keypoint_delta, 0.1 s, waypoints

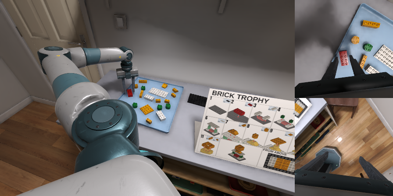R 465 345 -197, 0 100 0, 38 0 -93, 128. L -124 555 712, 0 100 0, 97 0 23, 46. Base. Head 68 41. Camera 591, 0 66 75, 100 0 0

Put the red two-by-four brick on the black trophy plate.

R500500499500500501500500501 L500509500500499501500500501 B500500500
